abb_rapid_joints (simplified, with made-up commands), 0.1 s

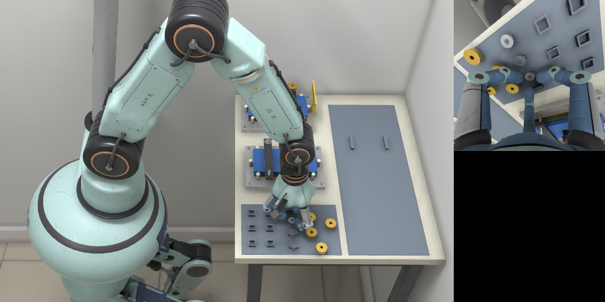R joints 6 14 128 -5 25 -121, 351 -53 20, 4 -6 -100, -49 87 -7, 25, tips 0 -20 132, 18 11 133, -18 10 133. Torso joints 192. Base. Camera 194 -843 1209, 0 64 -77, 100 -1 -1
MoveAbsJ [5.9,13.8,128.4,-5.0,24.8,-120.6], v10, fine, tool0;
g_MoveTo 25.3;
Set_thumb [0.0,-20.4,132.1];
Set_index [18.2,10.5,132.7];
Set_middle [-17.9,10.2,132.7];
Set_torso [192.0];
Set_base [0.0,0.0,0.0];

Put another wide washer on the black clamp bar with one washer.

MoveAbsJ [5.8,15.5,128.6,-5.4,23.0,-120.0], v100, fine, tool0;
Set_thumb [0.0,-20.3,132.3];
Set_index [18.6,10.8,132.7];
Set_middle [-18.0,10.3,132.6];
Set_base [-0.2,0.0,0.0];
